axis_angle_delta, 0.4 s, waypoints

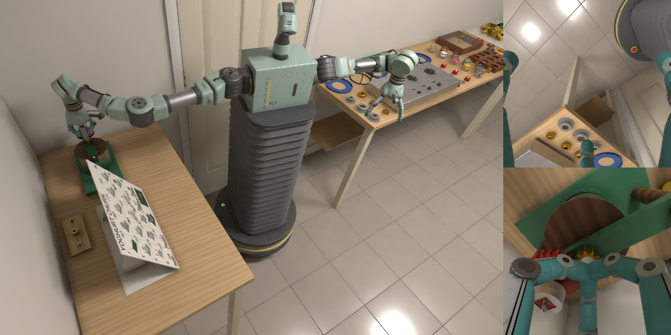R -31 -803 193, 0 0 -100, 64 -77 0, 0, tips 0 -4 132, 6 4 132, -5 5 132. L 241 442 285, 1 0 -100, 0 -100 0, 142, tips 0 82 147, 71 -41 147, -71 -41 147. Base. Camera 1095 -564 1113, -62 28 -73, 34 94 7

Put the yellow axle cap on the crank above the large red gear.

right position: 0.1 1.5 6.5; rotation: 0.98 -0.13 0.14 0.3; gripper: 2.1; thumb: 0.0 1.9 -1.7; index: -2.4 -1.5 -2.6; middle: 2.4 -1.6 -2.6
left position: 0.0 -0.2 0.1; rotation: 0.99 -0.10 0.01 0.2
base: 0.0 0.0 0.0
